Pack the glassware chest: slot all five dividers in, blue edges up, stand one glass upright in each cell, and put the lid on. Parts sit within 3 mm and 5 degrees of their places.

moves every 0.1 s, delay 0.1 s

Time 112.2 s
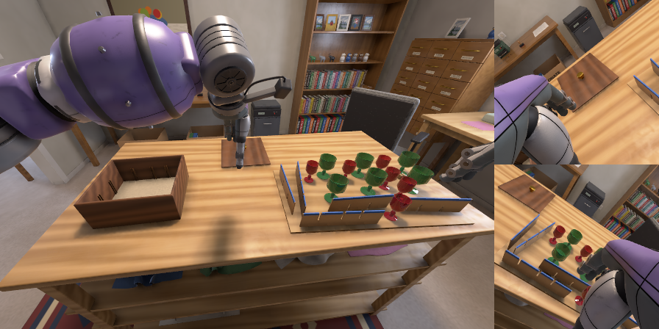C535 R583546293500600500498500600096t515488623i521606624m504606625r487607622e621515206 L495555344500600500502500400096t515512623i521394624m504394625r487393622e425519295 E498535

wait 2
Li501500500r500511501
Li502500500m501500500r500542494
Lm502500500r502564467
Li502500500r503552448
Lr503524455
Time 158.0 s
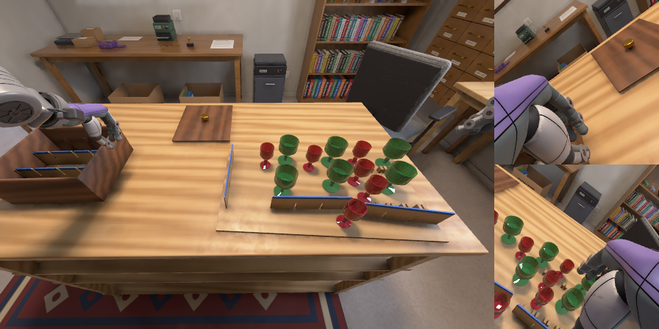C548 R584542293500600500501500600096t515488623i521606624m504606625r487607622e621511205 L417578342497600508505508400012t515467624i524440626m506440625r490460566e377527253 E500548

L570501484499502499500
L570500484e519494539
L572501483500501499500e526493545
L571500483500501499500e533494548
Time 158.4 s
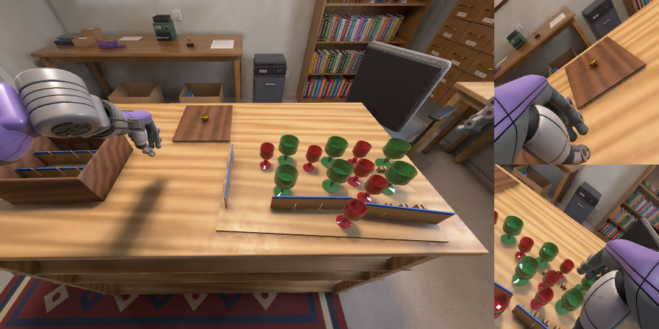C548 R584542293500600500501500600096t515488623i521606624m504606625r487607622e621511205 L447579335498600508503508400012t515467624i524440626m506440625r490460566e386526270 E500548

L569501484e539498549
L570501484499501500500e550497551
L570501483499501500500e557498548
L571500483e561498543
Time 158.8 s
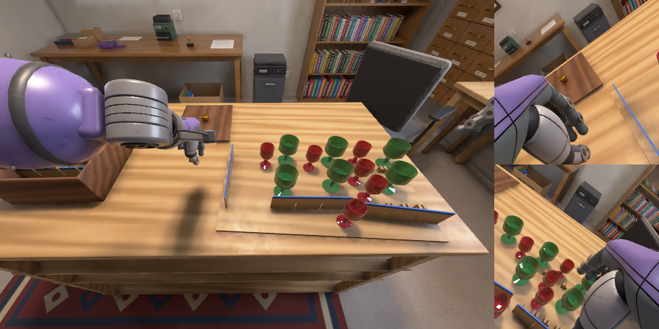C548 R584542293500600500501500600096t515488623i521606624m504606625r487607622e621511205 L476579328498600507502507400012t515467624i524440626m506440625r490460566e405524290 E500548

L571501483500502499500e565500536
L571500483e570501530
L571501483e573503523
L569501483500501500500e572503515
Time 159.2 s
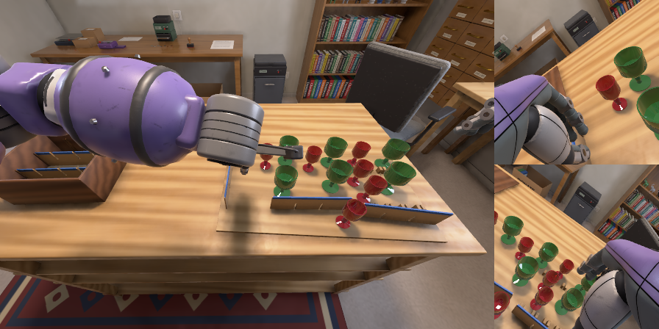C548 R584542294500600500501500600096t515488623i521606624m504606625r487607622e621511205 L505580321499600507500507400012t515467624i524440626m506440625r490460566e434525302 E500548

L570500483500502499500e571503508
L563501485e564504501
L555501487e556503496
L537505491500501500500
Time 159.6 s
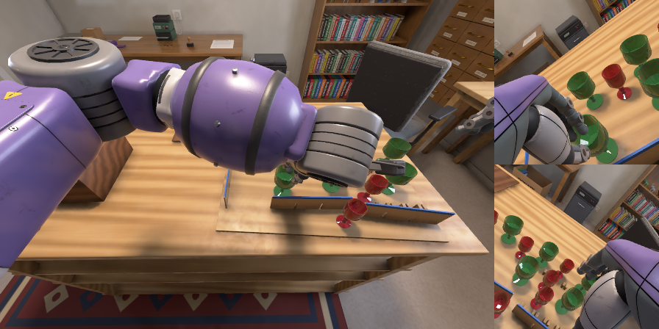C548 R584542293500600500501500600096t515488623i521606624m504606625r487607622e620511205 L532579314499600507499507400012t515467624i524440626m506440625r490460566e462526304 E500548

L521510495
L508508498
hold
hold
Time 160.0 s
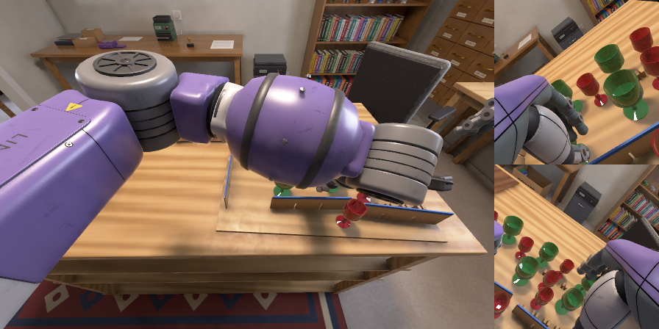C548 R584542294500600500501500600096t515488623i521606624m504606625r487607622e620511205 L541583312499600506498506400012t515467624i524440626m506440625r490460566e467528303 E500548

L499507500e497510501
L499515500500500499500e498523500
L500522500e498531499
L500525500e497531498
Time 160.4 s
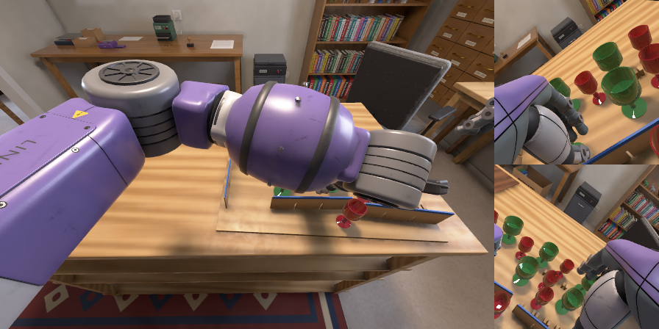C548 R584542293500600500501500600096t515488623i521606624m504606625r487607622e620511205 L541586312500600506498506400012t515467624i524440626m506440625r490460566e467536303 E500548

L500525500e497530497
L500522500e497528496
L500518500500501500500e498525495
L500513500e498517496
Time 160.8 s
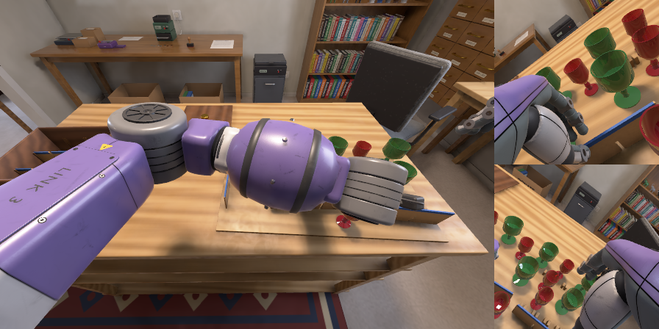C548 R584542293500600500501500600096t515488623i521606624m504606625r487607622e620511205 L541596312500600506498506400012t515467624i524440626m506440625r490460566e466547301 E500548

L500507500500500500500
L500503499
hold
hold
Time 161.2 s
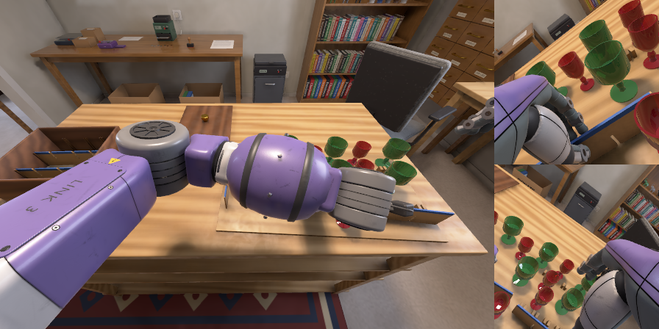C548 R584542294500600500501500600096t515488623i521606624m504606625r487607622e620511205 L541599312500600506498506400012t515467624i524440626m506440625r490460566e466550300 E500548

Lt500498500i500503500m500503500
Lt500495500i500505500m500505500
Li500506500
Lt500496500i500506500m500505500
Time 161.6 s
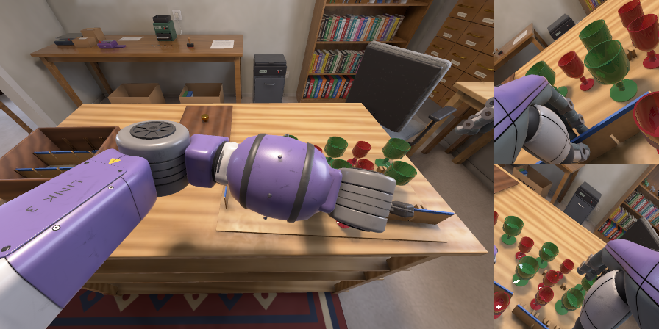C548 R584542294500600500501500600096t515488623i521606624m504606625r487607622e621511205 L541599312500600506498506400004t515463624i524444626m506444625r490460566e466550300 E500548

Lt500496500i500505500m500505500
Lt500498500m500505500
Lt501496499i499503499m500501499
Lt501491497i499504498m500502498r500499498
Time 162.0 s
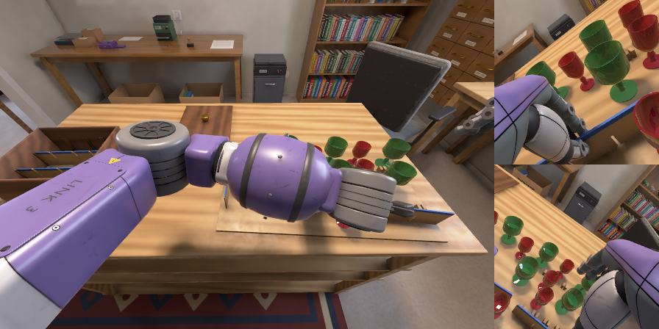C548 R584542294500600500501500600096t515488623i521606624m504606625r487607622e621511205 L541599312500600506498506400000t515463625i524448626m506447626r490460566e466549300 E500548

Lr500500497
Lt501490497i499505498m500505498
Li499506498r500500497
Lr500500497
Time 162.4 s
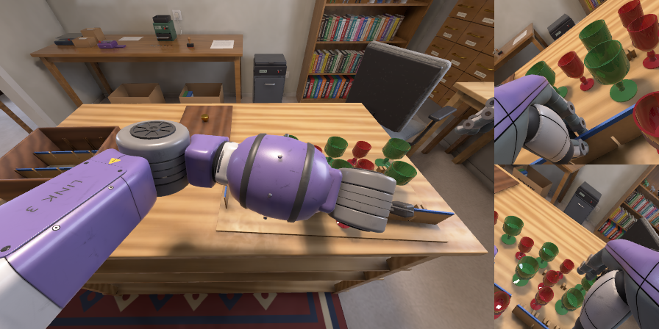C548 R584542294500600500501500600096t515488623i521606624m504606625r487607622e621511205 L541599312500600506498506400000t515461624i524448626m507447625r490460562e466550300 E500548

hold
Lr500502499
hold
hold
Lr500501501
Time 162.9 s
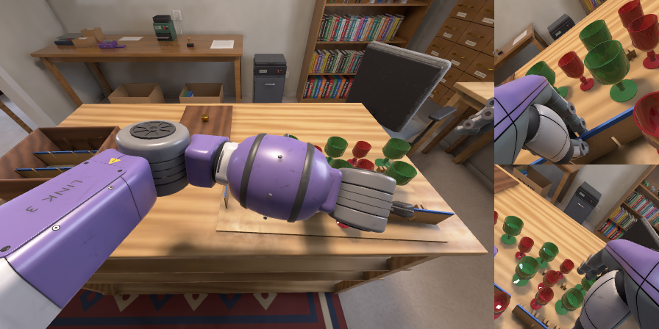C548 R584542294500600500501500600096t515488623i521606624m504606625r487607622e621511205 L541599312500600506498506400000t515461624i525448626m507447626r490462561e466550300 E500548

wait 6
L500490500
L500479500
L500464500e500479505
L500452501e501460507
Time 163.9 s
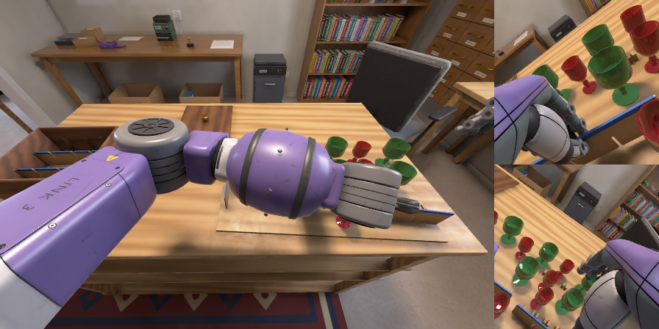C548 R584542294500600500501500600096t515488623i521606624m504606625r487607622e621511205 L540593312500600506498506400000t515461624i525448626m507447626r490462561e466545301 E500548

L499443501e500439507
L496442501500499500500e498427502
L479454503500495500500e484433499
Re500500500 L461470507499491500500e468453498
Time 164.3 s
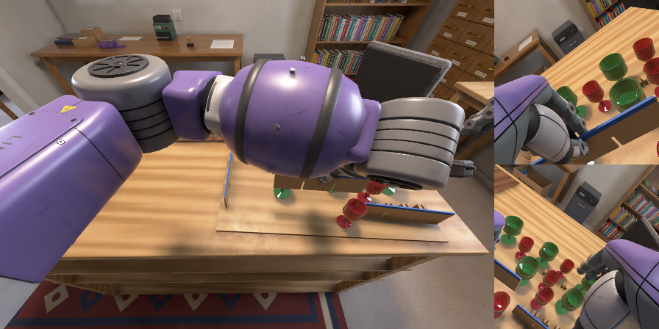C548 R584542294500600500501500600096t515488623i521606624m504606625r487607622e620511205 L539570312501600507499507400000t515461624i525448626m507447626r490462561e463519303 E500548

L446487510499489500500e456469498
L441495512500487500500e452479497
L438500512500486500500e451484494
L438501512499486501500e452483490
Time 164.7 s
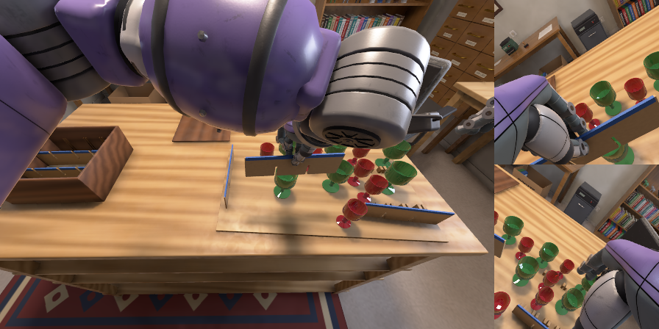C548 R584542294500600500501500600096t515488623i521606624m504606625r487607622e621511205 L517565317500600507516507401000t515461624i525448626m507447626r490462561e444509301 E500548

L438501512499486501500e451488488
L440500512500486500500e452497487
L439500512500486501500e451502485
L439501511500487501500e453505482
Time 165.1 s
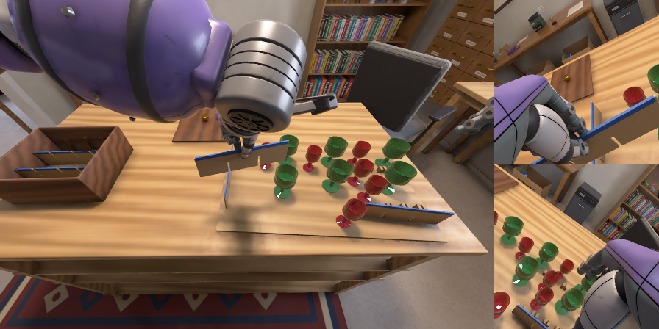C548 R584542293500600500501500600096t515488623i521606624m504606625r487607622e621511205 L491565322499600506535506407000t515461624i525448626m507447626r490462561e424506296 E500548

L440500511500487501500e453505479
L439501511500486500500e456506476
L439500512500486500500
L440501512500487501500
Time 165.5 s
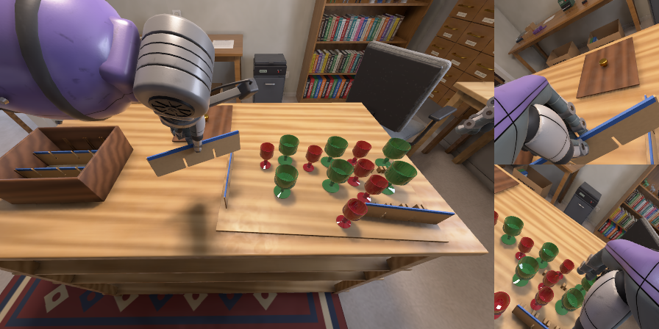C548 R584542293500600500501500600096t515488623i521606624m504606625r487607622e621511205 L466565327498600506553506415000t515461624i525448626m507447626r490462561e404509286 E500548

L440501511500487501500
L439500512500486501500e470508472
L438500512500486500500e473506471
L439500512500486500500e477507473
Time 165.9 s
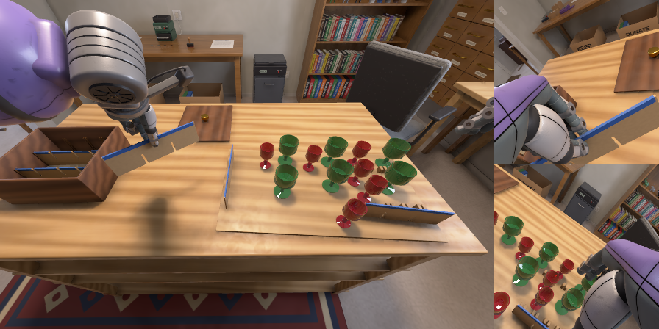C548 R584542293500600500501500600096t515488623i521606624m504606625r487607622e621511205 L440566332496600505568506427000t515461624i525448626m507447626r490462561e391513274 E500548

L438501511500486501500e480508475
L440501511500487501500
L441500512500487501500
L440500512500487500500
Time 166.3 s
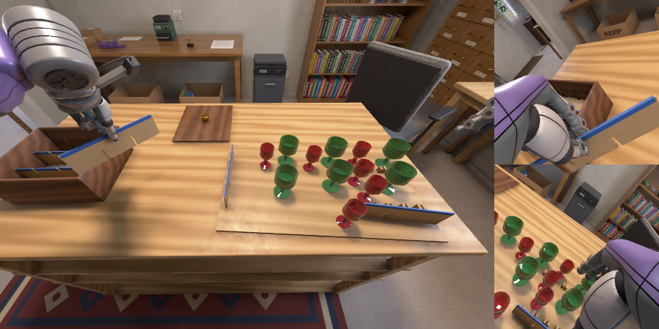C548 R584542294500600500501500600096t515488623i521606624m504606625r487607622e621511205 L414566336496600503581505442000t515461624i525448626m507447626r490462561e384517265 E500548

L439500512501487500500
L440501511501486501500
L440501511500486501500
L440500511500487501500
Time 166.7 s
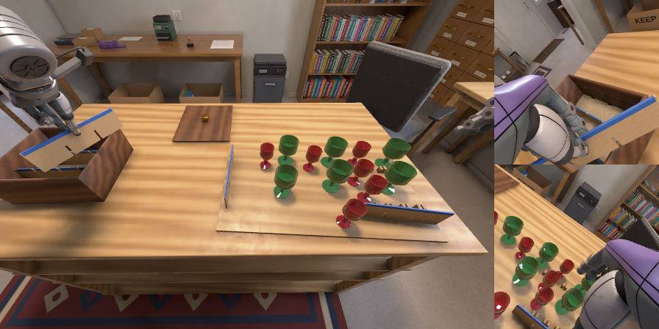C548 R584542294500600500501500600096t515488623i521606624m504606625r487607622e621511205 L389566341495600502591506459000t515461624i525448626m507447626r490462561e381520261 E500548

L442501511501487501500e502501504
L449503510501488501500e504499507
L467508508501493500500e504499508
L483512505500496500500e502504504
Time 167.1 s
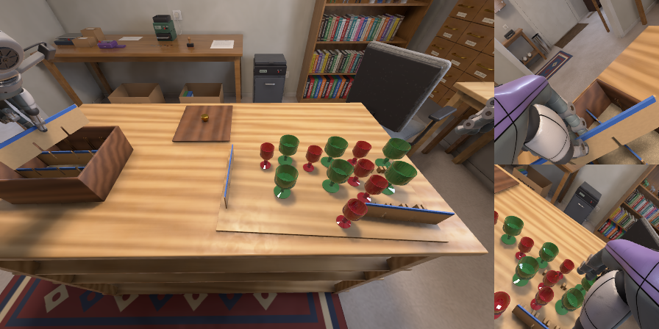C548 R584542293500600500501500600096t515488623i521606624m504606625r487607622e621511205 L368567345495600502596506474000t515461624i525448626m507447626r490462561e382520263 E500548

L495509502500499501500e501504502
Le500502500
hold
L501500500
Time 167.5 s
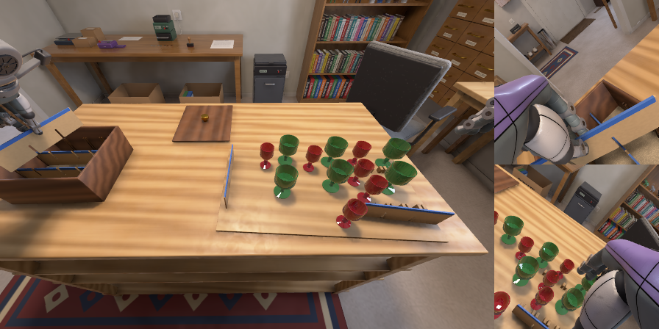C548 R584542293500600500501500600096t515488623i521606624m504606625r487607622e621511205 L364570346494600501597506477000t515461624i525448626m507447626r490462561e383521264 E500548

hold
hold
L500501500501498500500
L500503499501495501500
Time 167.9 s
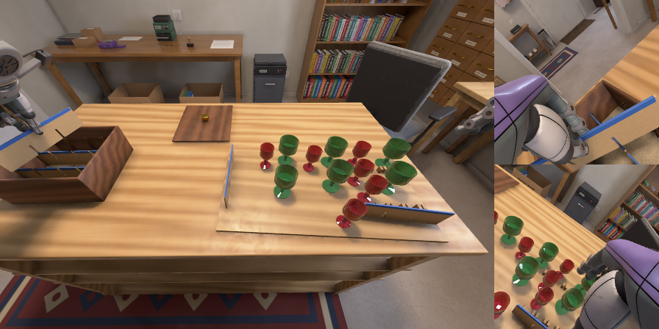C548 R584542293500600500501500600096t515488623i521606624m504606625r487607622e621511205 L364570346494600502597506477000t515461624i525448626m507447626r490462561e383521264 E500548

L500504499500494501500
L500505499500495501500
L501510499
L501516499500498500500
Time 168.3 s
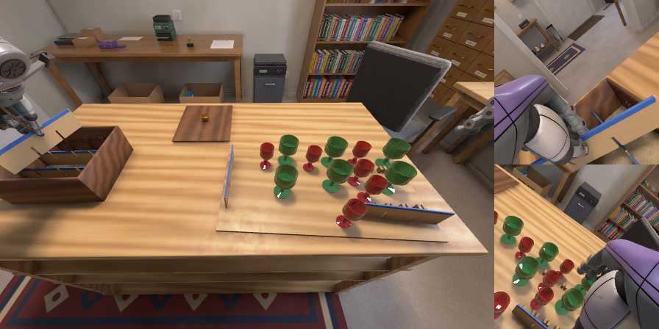C548 R584542293500600500501500600096t515488623i521606624m504606625r487607622e621511205 L364572346493600502599508484000t515461624i525448626m507447626r490462561e383522265 E500548

L500518500500495500500
L500515501500490500500
L500512501500487500500
L501509500500487500500
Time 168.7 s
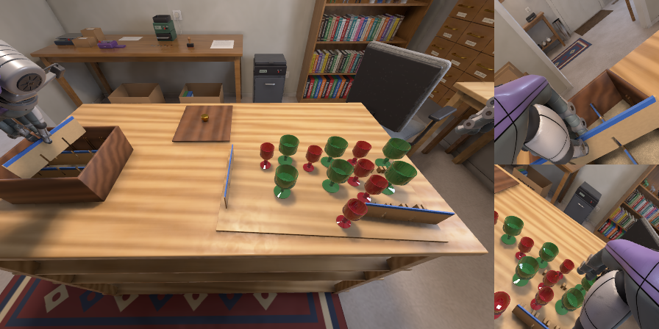C548 R584542293500600500501500600096t515488623i521606624m504606625r487607622e621511205 L364578346493600501599507492000t515461624i525448626m507447626r490462561e385523268 E500548

L500507500500488500500
L500506500500490500500
hold
hold
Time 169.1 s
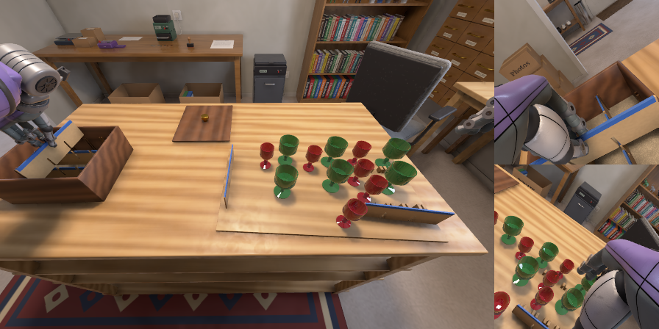C548 R584542293500600500501500600096t515488623i521606624m504606625r487607622e621511205 L364582346493600500599507510000t515461624i525448626m507447626r490462561e388525273 E500548

hold
L500502499e500497500
L500503499500499500500
L500502499500498500500
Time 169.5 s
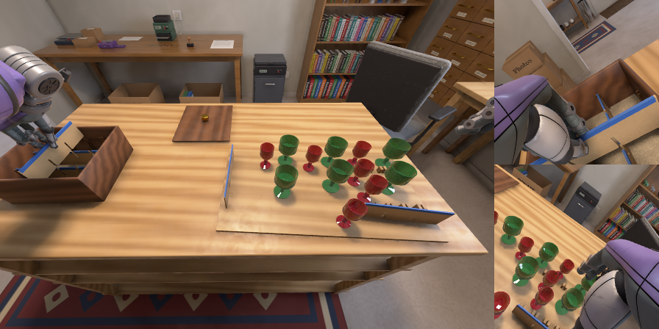C548 R584542293500600500501500600096t515488623i521606624m504606625r487607622e621511205 L364583346493600500599507510000t515461624i525448626m507447626r490462561e388524273 E500548

L500502500
hold
L500501501500501500500
L500501501500503500500
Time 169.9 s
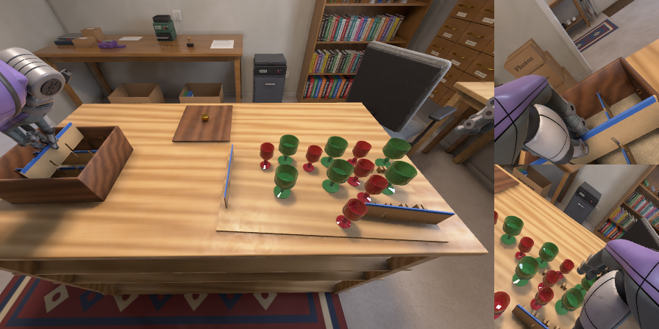C548 R584542293500600500501500600096t515488623i521606624m504606625r487607622e621511205 L364583346493600500599507511000t515461624i525448626m507447626r490462561e389525274 E500548

hold
L500501500
L500501500500499500500
L500501499500497500500
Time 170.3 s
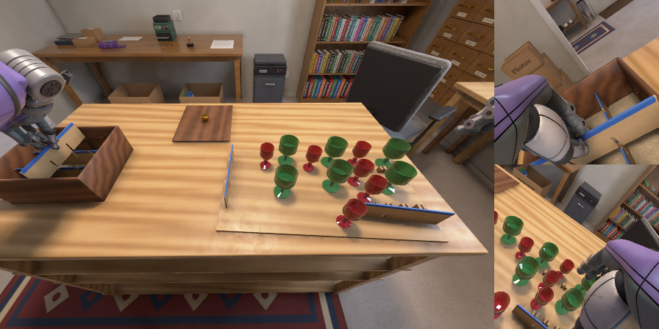C548 R584542293500600500501500600096t515488623i521606624m504606625r487607622e621511205 L364584346493600500599507509000t515461624i525448626m507447626r490462561e388525273 E500548

L500501499
hold
L500501500500501500500
L500501500500503500500
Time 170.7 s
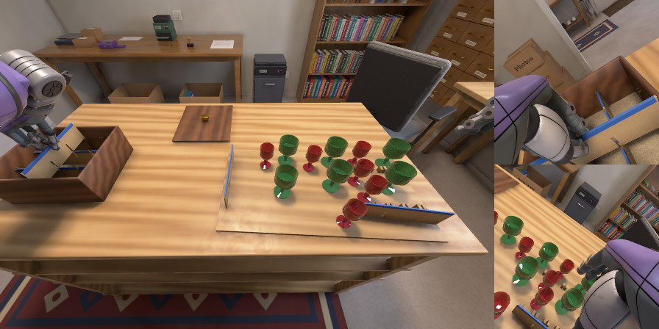C548 R584542293500600500501500600096t515488623i521606624m504606625r487607622e621511205 L364584346493600500599507511000t515461624i525448626m507447626r490462561e389525274 E500548

L500501500
hold
L500501501500498500500
L500501501500497500500
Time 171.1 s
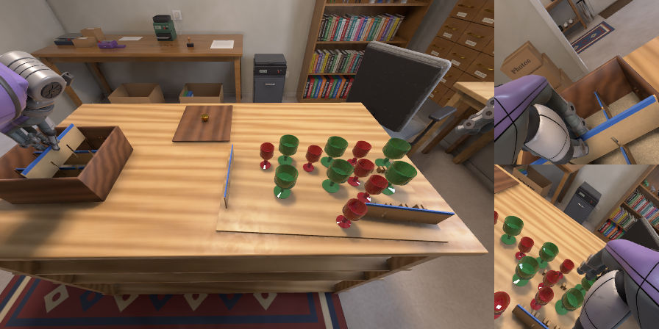C548 R584542293500600500501500600096t515488623i521606624m504606625r487607622e621511205 L364584346493600500599507509000t515461624i525448626m507447626r490462561e388525273 E500548

L500501501
L500501500
L500501499500501500500
L500501499500503500500
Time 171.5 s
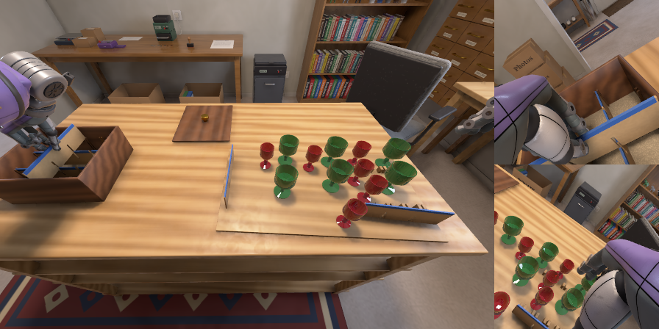C548 R584542293500600500501500600096t515488623i521606624m504606625r487607622e621511205 L364585346493600500599507511000t515461624i525448626m507447626r490462561e389525274 E500548

L500501499
hold
L500501499500498500500
L500501500500497500500
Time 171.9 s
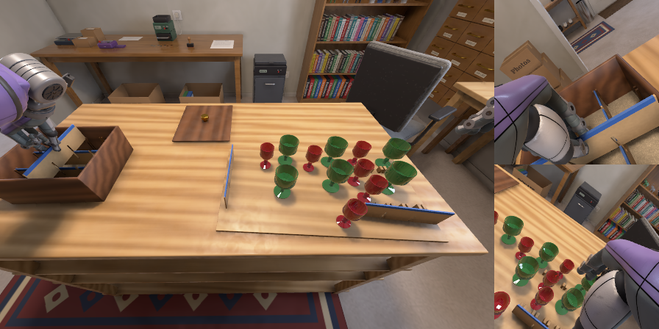C548 R584542293500600500501500600096t515488623i521606624m504606625r487607622e621511205 L364585346493600500599507509000t515461624i525448626m507447626r490462561e388526273 E500548

L500502500
L500502501499500500500
L500501502499501500500
L500500501499501500500
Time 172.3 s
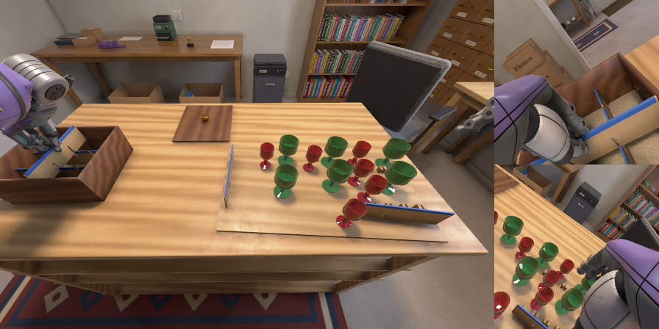C548 R584542293500600500501500600096t515488623i521606624m504606625r487607622e621511205 L364586346493600499599508511000t515461624i525448626m507447626r490462561e389526275 E500548

hold
L500500500
hold
L500501500
L500506500
L500511500
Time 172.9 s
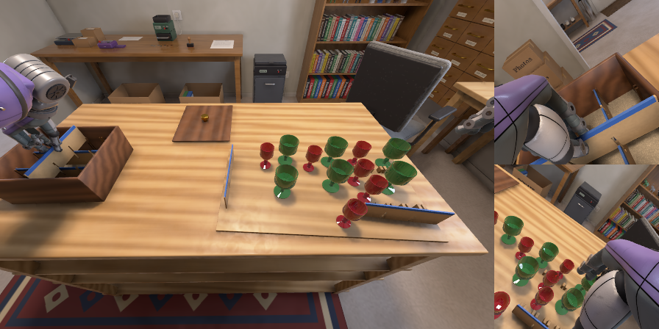C548 R584542293500600500501500600096t515488623i521606624m504606625r487607622e620511205 L364586346493600498599508510000t515461624i525448626m507447626r490462561e389526275 E500548

L500513500
L500511500
L499508499
L499504499
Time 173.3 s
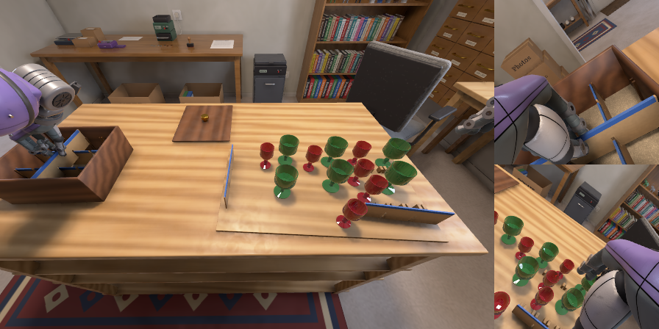C548 R584542293500600500501500600096t515488623i521606624m504606625r487607622e621511205 L364591346493600498599508511000t515461624i525448626m507447626r490462561e390528275 E500548

L500502499
L502502500
L502502501499500500500
L501502502
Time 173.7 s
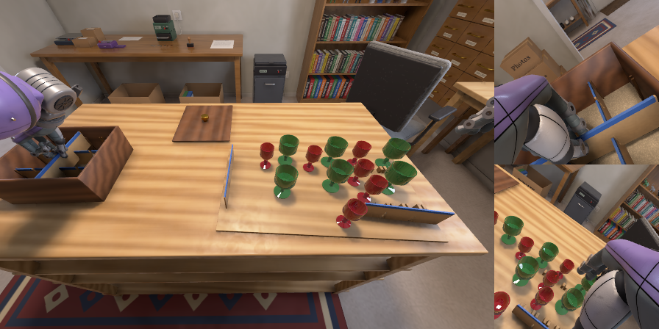C548 R584542293500600500501500600096t515488623i521606624m504606625r487607622e621511205 L364592346493600498599508511000t515461624i525448626m507447626r490462561e390529275 E500548

L499501502
L498501501
L499502500
L500503499
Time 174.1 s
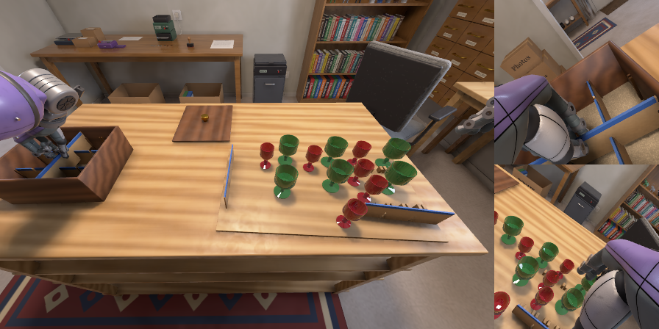C548 R584542293500600500501500600096t515488623i521606624m504606625r487607622e621511205 L364593346493600498599508510000t515461624i525448626m507447626r490462561e390529276 E500548

L500506499
L500510499
L500513500
L501513500
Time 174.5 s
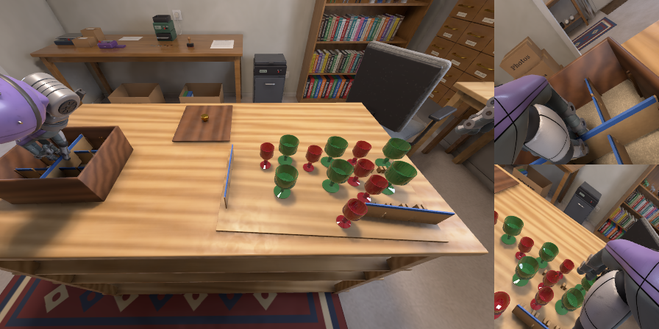C548 R584542293500600500501500600096t515488623i521606624m504606625r487607622e621511205 L364596346493600498599508510000t515461625i525448626m507447626r490462561e391531276 E500548

Le502499503
L500502500
hold
hold
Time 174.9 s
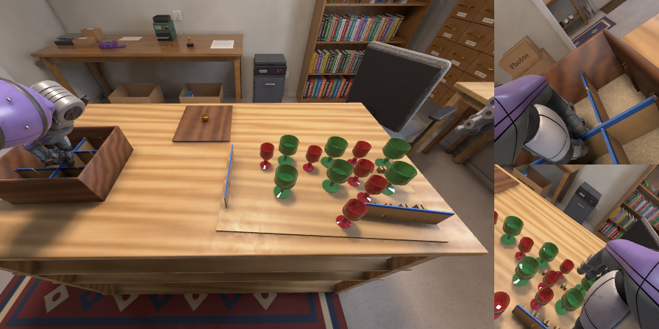C548 R584542293500600500501500600096t515488623i521606624m504606625r487607622e621511205 L364599346493600498599508510000t515462625i525448626m507446626r490462561e391531277 E500548

Lt501495499i499503499m500502499
Lt500501500i500501500m500501500
Li500499500m500499500
Lt500502500i500498500m500498500
Lt500502500i500497500m500497500
Lt500503500i500497500m500497500
Lt500504500i500493500m500494500r500499502
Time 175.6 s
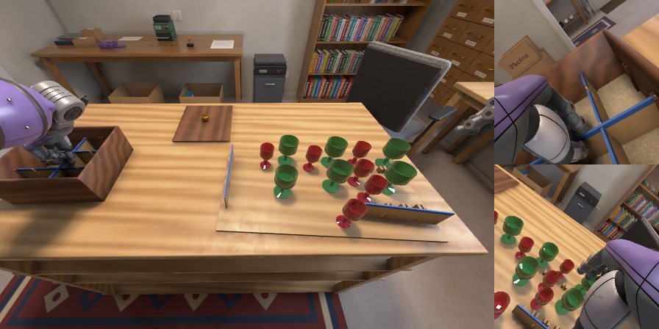C548 R584542293500600500501500600096t515488623i521606624m504606625r487607622e621511205 L364599346493600498599508510004t515464625i525446626m507444626r490462561e391531277 E500548

Lt500502500i499494500m500496500r500498503
Lr500498504
hold
hold
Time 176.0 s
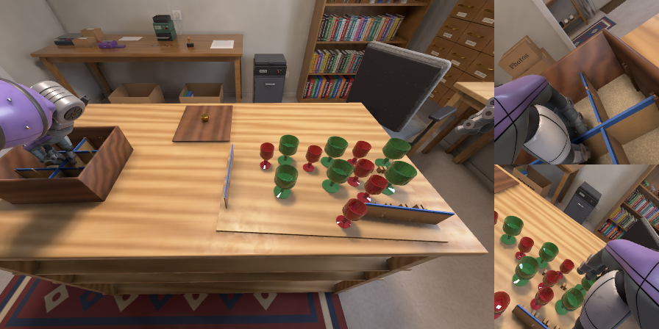C548 R584542293500600500501500600096t515488623i521606624m504606625r487607622e621511205 L364599346493600498599508510012t515467625i524439626m507440626r490460565e391531277 E500548

hold
L500491500
L500479500
L500464500
L503456500500503500500
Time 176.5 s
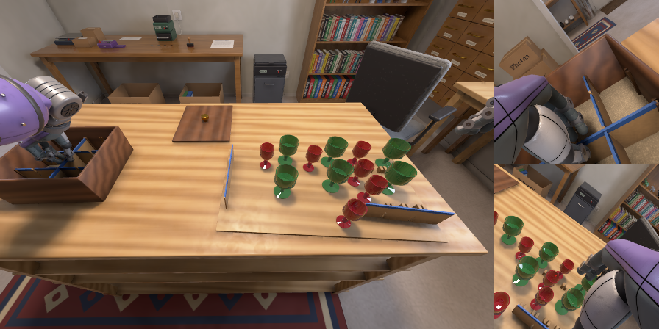C548 R584542293500600500501500600096t515488623i521606624m504606625r487607622e621511205 L364593346493600498599508510012t515467625i524439626m507440626r490460565e390528275 E500548

L516461499500512500500
L530473497500523500500
L538488496500529500500e484493476
L540496496500531499500e486497477
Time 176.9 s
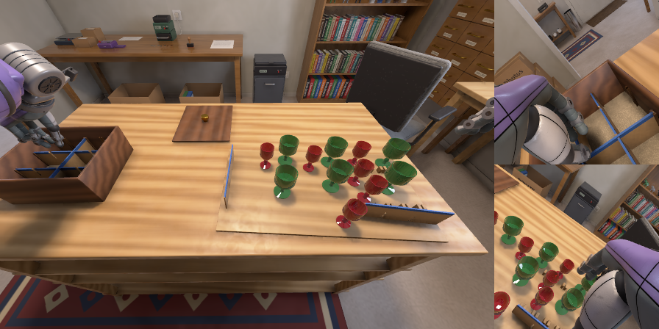C548 R584542293500600500501500600096t515488623i521606624m504606625r487607622e621511205 L372579345492600500599508488012t515467625i524439626m507440626r490460565e384523267 E500548

L542501496500532499500e487500479
L542501497500533499500e490502481
L542500497500533499500e492502484
L543500496499534499500e492502485
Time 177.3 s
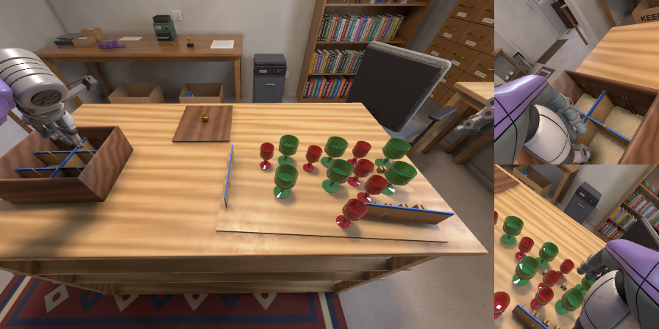C548 R584542294500600500501500600096t515488623i521606624m504606625r487607622e621511205 L389579344493600503583508445012t515467625i524439626m507440626r490460565e380523259 E500548

L543501496500534499500e493502487
L541501497500532499500e495502490
L542501497500532499500e496502492
L542501497500532499500e497502495
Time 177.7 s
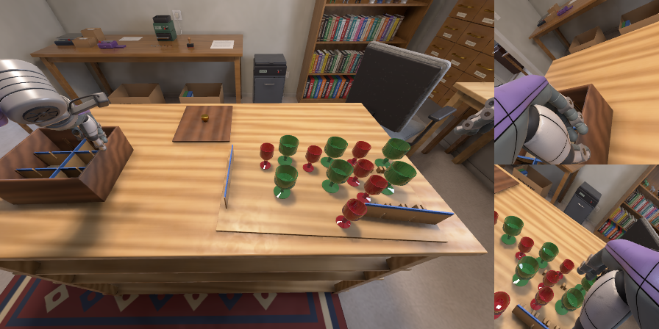C548 R584542294500600500501500600096t515488623i521606624m504606625r487607622e621511205 L408579342496600506548507412012t515467625i524439626m507440626r490460565e378524255 E500548

L541500497500533499500e498501497
L541500497500533499500e499500500
L541500497500532499500e501499504
L542501497499532500500e502498508
